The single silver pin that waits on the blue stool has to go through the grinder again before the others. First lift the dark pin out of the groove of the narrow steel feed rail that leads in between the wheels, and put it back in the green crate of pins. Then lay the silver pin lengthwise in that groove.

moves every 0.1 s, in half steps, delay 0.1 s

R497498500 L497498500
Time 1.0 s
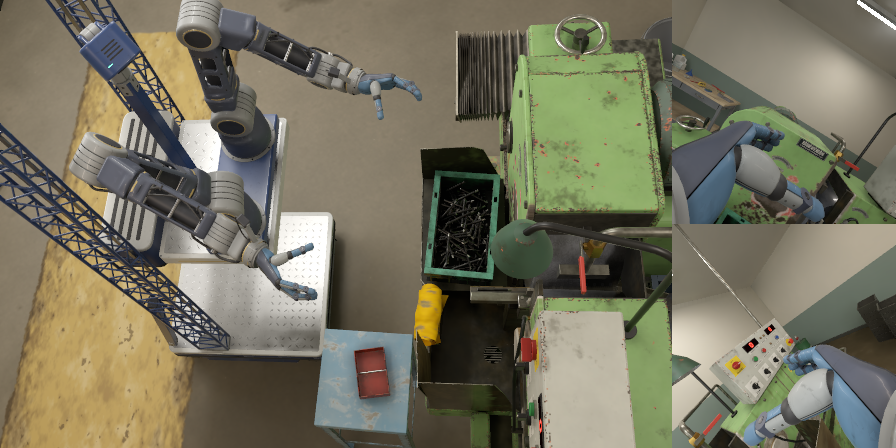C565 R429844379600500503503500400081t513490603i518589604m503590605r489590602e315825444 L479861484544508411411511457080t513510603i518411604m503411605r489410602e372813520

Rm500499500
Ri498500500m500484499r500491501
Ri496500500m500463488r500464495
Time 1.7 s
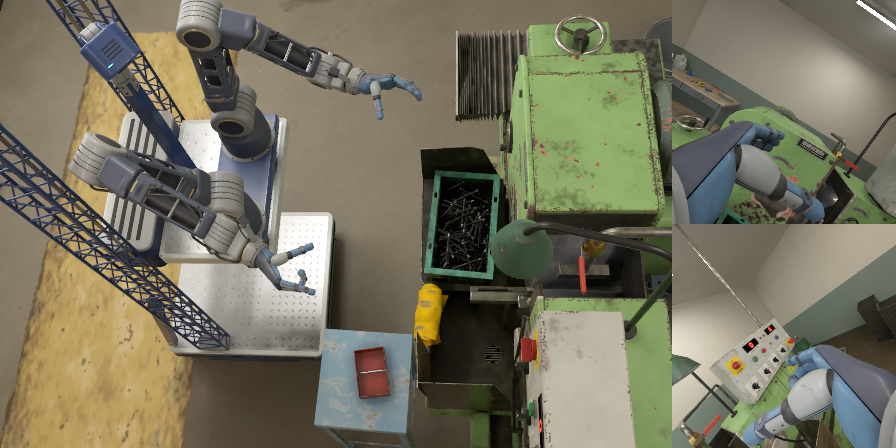C565 R429844379600500503503500400062t513490603i513589604m505538572r491534569e315825444 L479861484544508411411511457080t513510603i518411604m503411605r489410602e372813520

Rm500499494
Rm500500496r500500497
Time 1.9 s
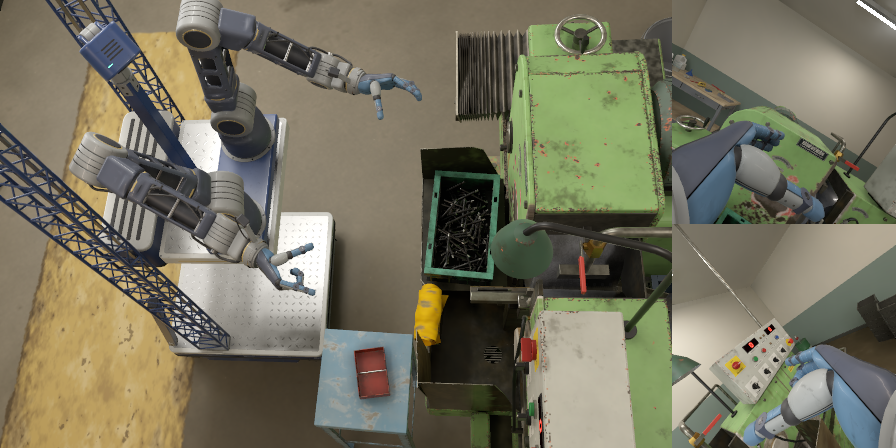C565 R429844379600500503503500400061t513489603i513589604m505537566r492533558e315825444 L479861484544508411411511457080t513510603i518411604m503411605r489410602e372813520

R508512503500500503500m500500497
R522530504500500507500
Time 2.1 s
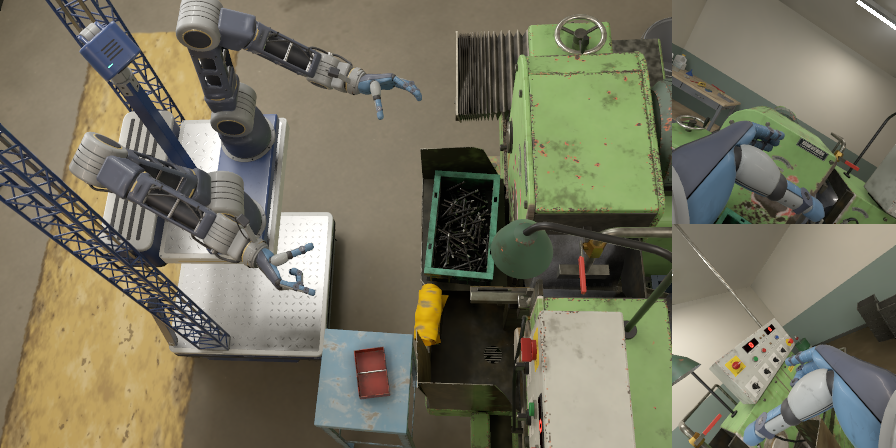C565 R429844379600500503503500400061t513489603i513589604m505537563r492533556e315825444 L479861484544508411411511457080t513510603i518411604m503411605r489410602e372813520

R539550504499500512500
R552566506498500516500
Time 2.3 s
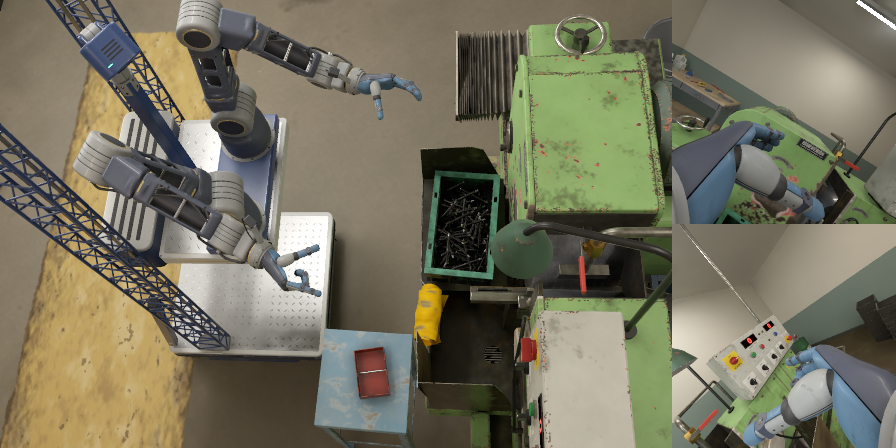C565 R432849379600503503503500400061t513489603i513589604m505537563r492533556e318824443 L479861484544508411411511457080t513510603i518411604m503411605r489410602e372813520

R560574509499500519500
R560576509499500519500
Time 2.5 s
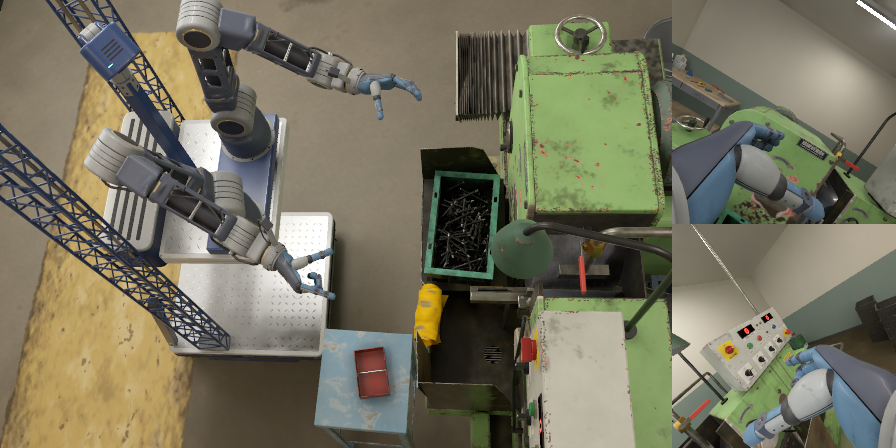C565 R439857380599510503503500400061t513489603i513589604m505537563r492533555e327820442 L479861484544508411411511457080t513510603i518411604m503411605r489410602e372813520

R560576509499500519500
R561574508500500520500
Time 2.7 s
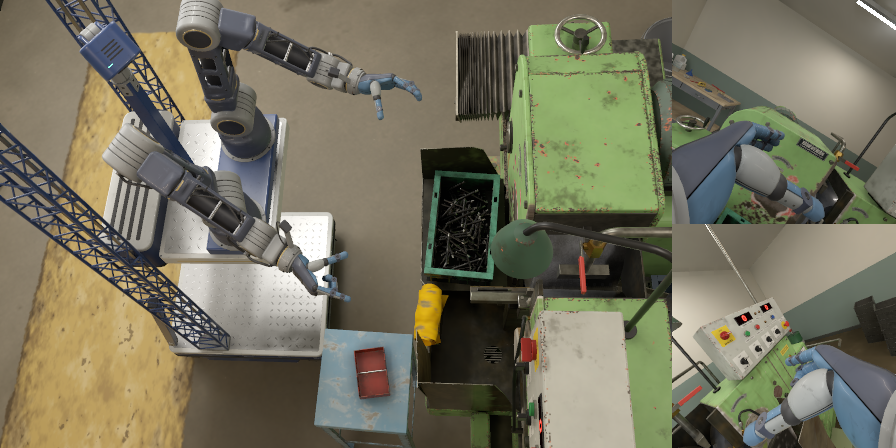C565 R446866381598517503503500400061t513489603i513589604m505537563r492533555e339816441 L479861484544508411411511457080t513510603i518411604m503411605r489410602e372813520

R561574508500500520500
R561576508499500519500
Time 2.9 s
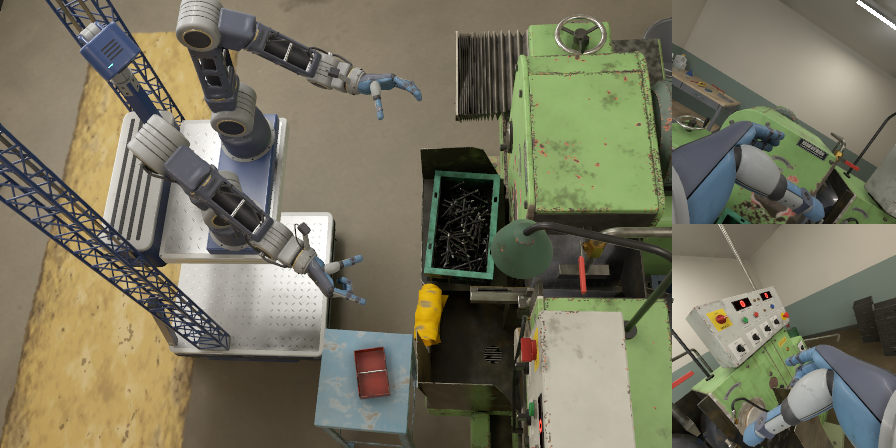C565 R453875381597525503504500400061t513489603i513589604m505537563r492533555e354813443 L479861484544508411411511457080t513510603i518411604m503411605r489410602e372813520

R561576508499500519500
R560576506500500517500
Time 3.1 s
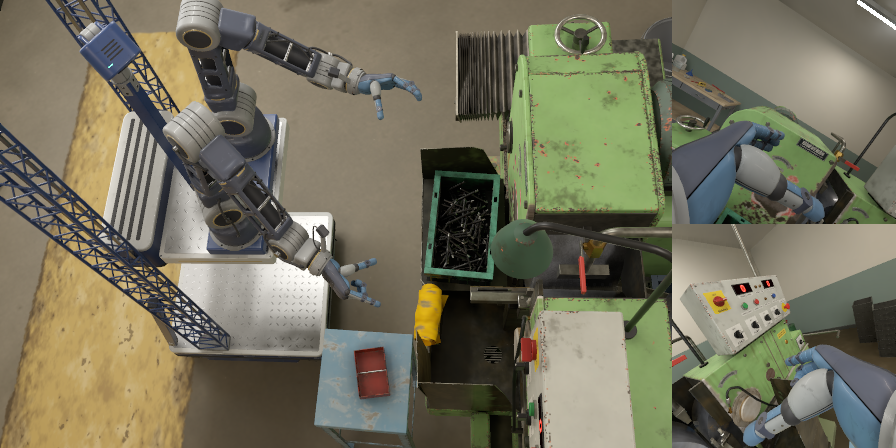C565 R460884382595532504504500400061t513489603i513589604m505537563r492533555e372813449 L479861484544508411411511457080t513510603i518411604m503411605r489410602e372813520

R559576508500500517500
R560576509499500519500
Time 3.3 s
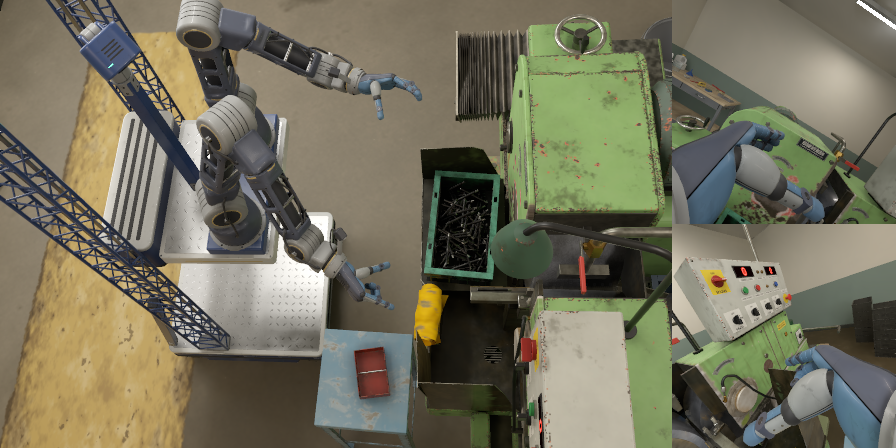C565 R467893383592538504504500400061t513489603i513589604m505537563r492533555e389817453 L479861484544508411411510457080t513510603i518411604m503411605r489410602e372813520

R561576508499500519500
R560576506499500519500
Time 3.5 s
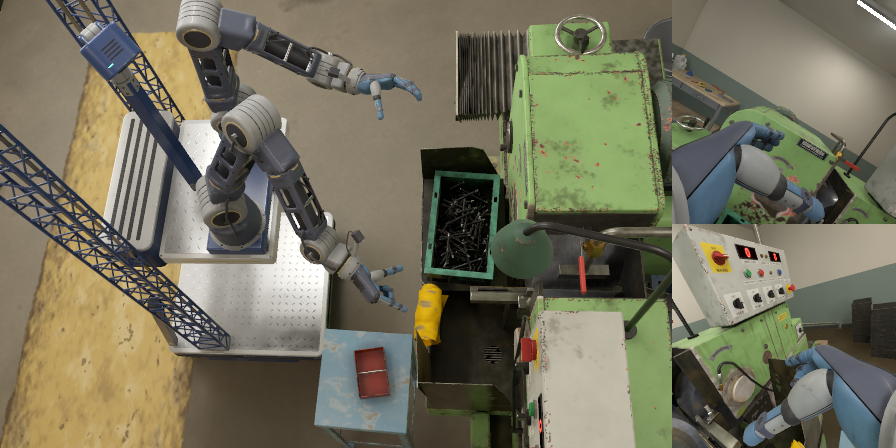C565 R474902384589545504504500400061t513489603i513589604m505537563r492533555e401822456 L479861484544508411411511457080t513510603i518411604m503411605r489410602e372813520

R559576504500500517500
R560576502499500514500e582566513
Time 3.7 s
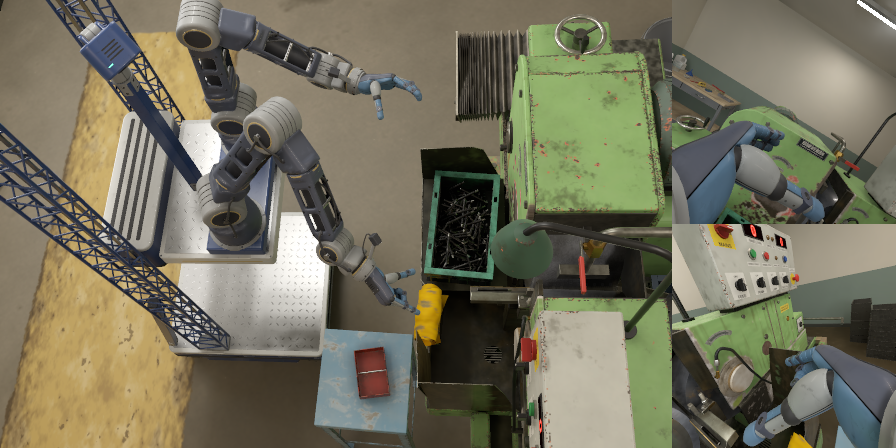C565 R481910384586551504504500400061t513489603i513589604m505537563r492533555e411828457 L479861484544508411411511457080t513510603i518411604m503411605r489410602e372813520

R560576499500500510500e579572511
R558576498500500507500
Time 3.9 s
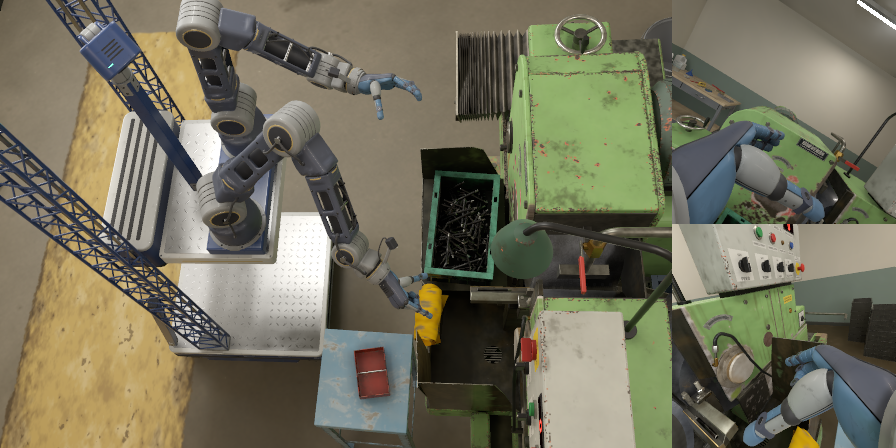C565 R488919384583555504505500400061t513489603i513589604m505537563r492533555e420835459 L479861484544508411411511457080t513510603i518411604m503411605r489410602e372813520

R548566495
R536550494
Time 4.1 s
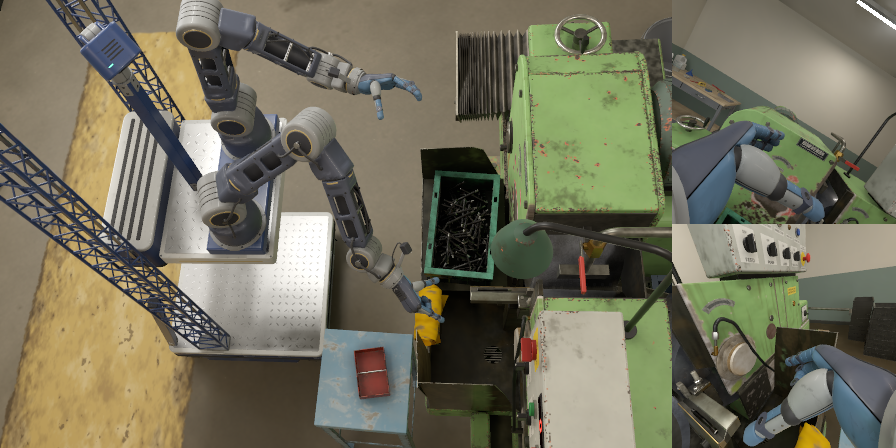C565 R494928384582557504505500400061t513489603i513589604m505537563r492533555e428843459 L479861484544508411411511457080t513510603i518411604m503411605r489410602e372813520

R521530495500500500500
R506510499
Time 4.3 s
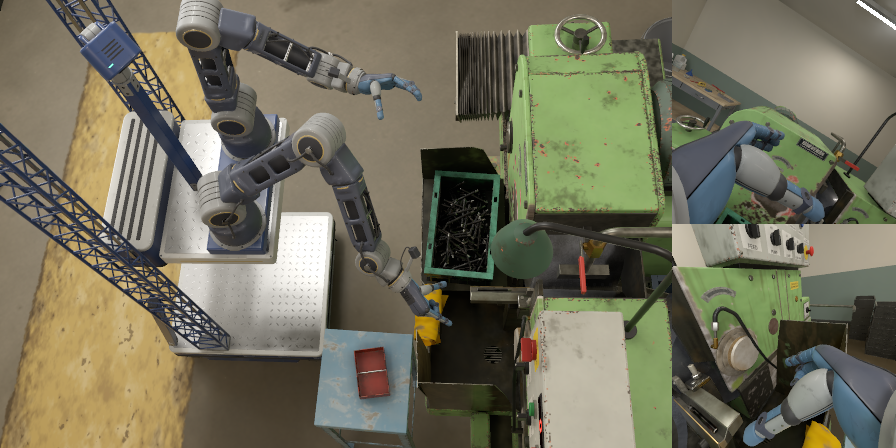C565 R498933383582557504504500400061t513489603i513589604m505537563r492533555e433849458 L479861484544508411411511457080t513510603i518411604m503411605r489410602e372813520

R499500502
hold
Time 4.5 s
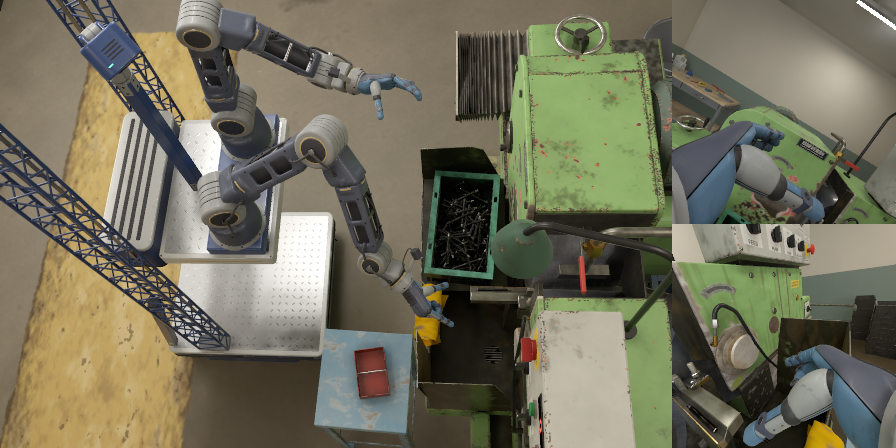C565 R498934383582557504504500400061t513489603i513589604m505537563r492533555e434851458 L479861484544508411411511457080t513510603i518411604m503411605r489410602e372813520

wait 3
R497496500
R496494499
hold
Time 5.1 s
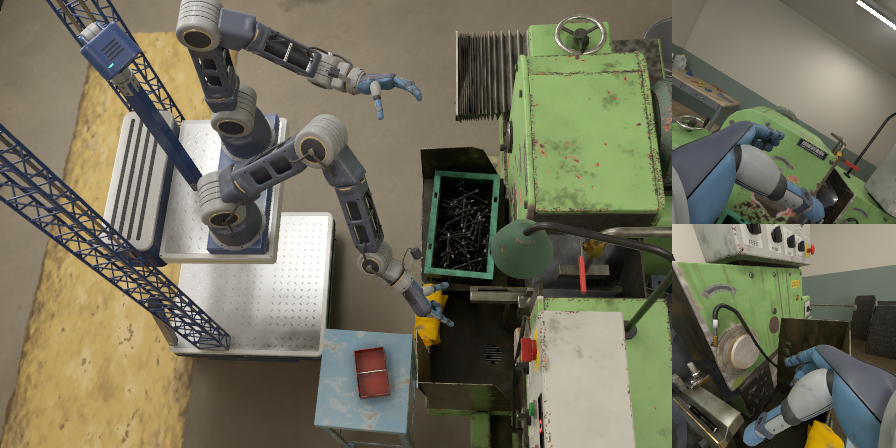C565 R498934383582557504505500400061t513489603i513589604m505537563r492533555e434851458 L479861484544508411411511457080t513510603i518411604m503411605r489410602e372813520

hold
R502498501
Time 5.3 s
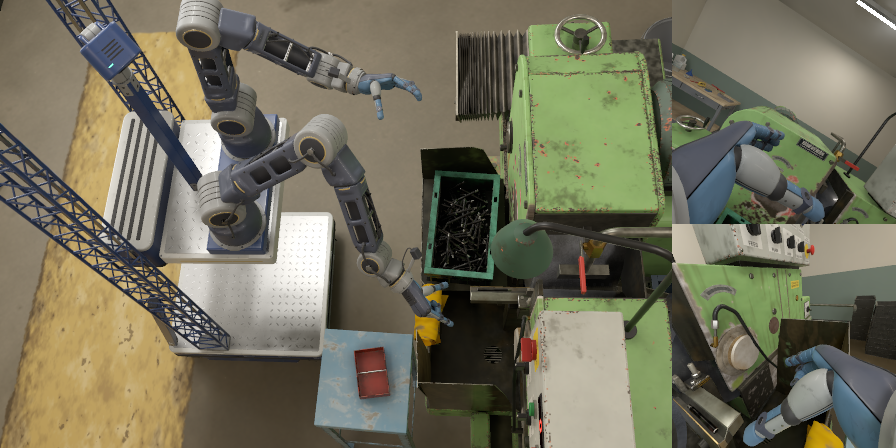C565 R498933383582557504505500400061t513489603i513589604m505537563r492533555e434850458 L479861484544508411411511457080t513510603i518411604m503411605r489410602e372813520

R522502501497502500500
R546508501496506499500
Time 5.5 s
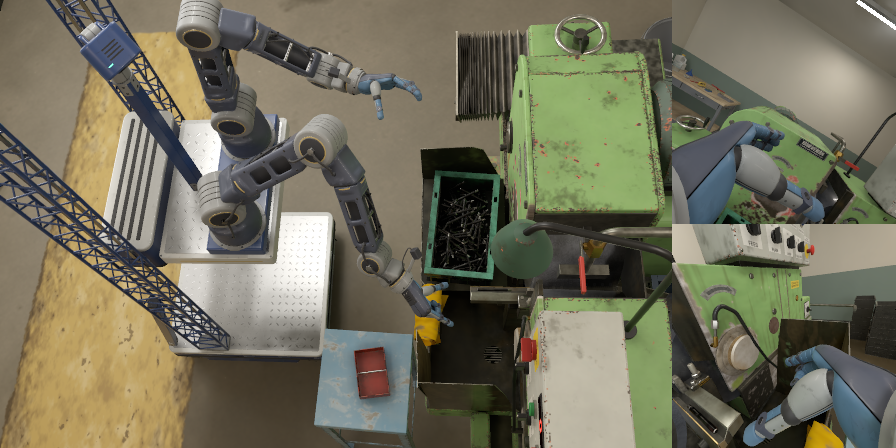C565 R499933383582557504504500400061t513489603i513589604m505537563r492533555e434850458 L479861484544508411411511457080t513510603i518411604m503411605r489410602e372813520

R569512501494510498500e534560535
R584514500493512500500e539578541
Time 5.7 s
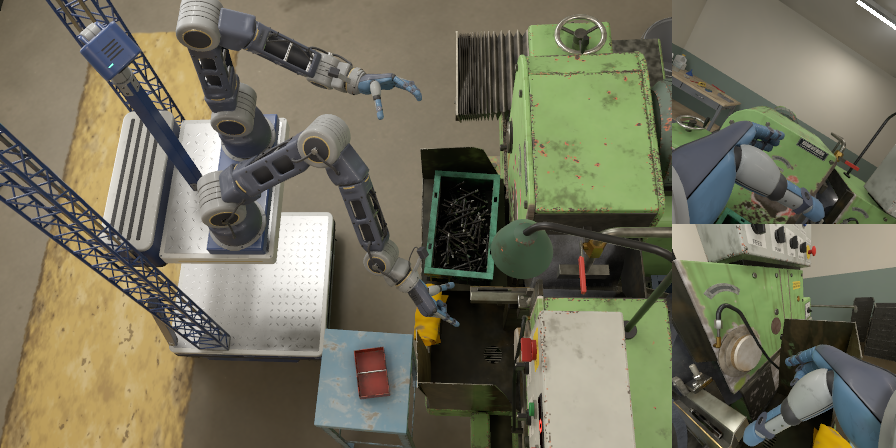C565 R504934383582557501503498400061t513489603i513589604m505537563r492533555e436854460 L479861484544508411411511457080t513510603i518411604m503411605r489410602e372813520

R593516501492512501500e539590538
R590518502493510500500e536598532
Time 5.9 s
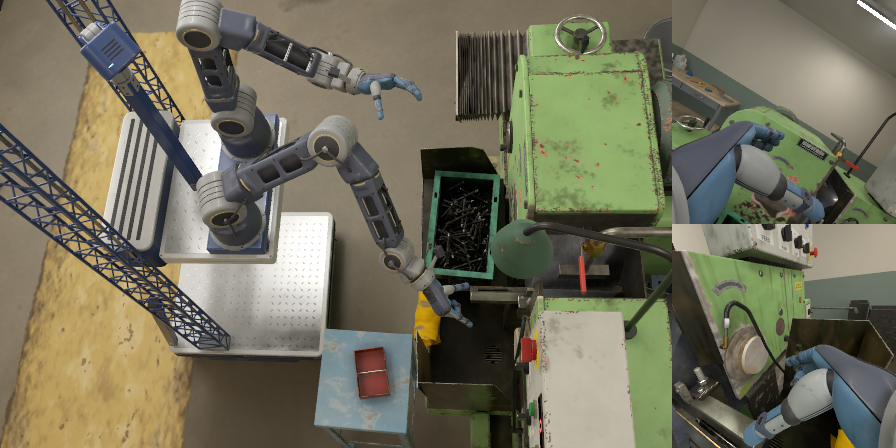C565 R513936383582557496498496400061t513489603i513589604m505537563r492533555e440862464 L479861484544508411411511457080t513510603i518411604m503411605r489410602e372813520

R568528502494508498500e529592521
R540538502e520574510
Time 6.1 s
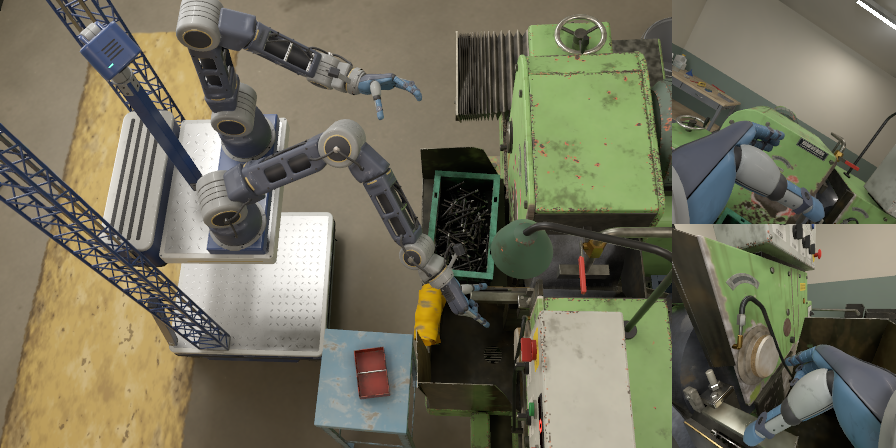C565 R524939382581558491494493400061t513489603i513589604m505537563r492533555e444873468 L479861484544508411411510457080t513510603i518411604m503411605r489410602e372813520

R519532501
R503520500
